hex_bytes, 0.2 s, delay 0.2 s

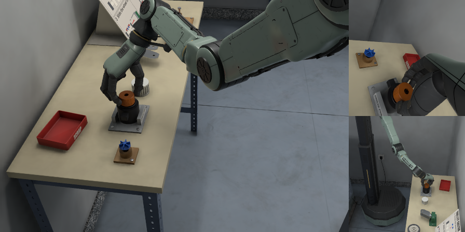R -166 723 926, 0 100 0, -88 0 -47, 43, tips 20 24 149, 31 86 150, 8 87 150, -13 52 67. Camera 1657, -2 66 75, 100 3 0

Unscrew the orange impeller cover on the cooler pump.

7FF8057FF80580CB9485B8028168008008008008008008008017F6839
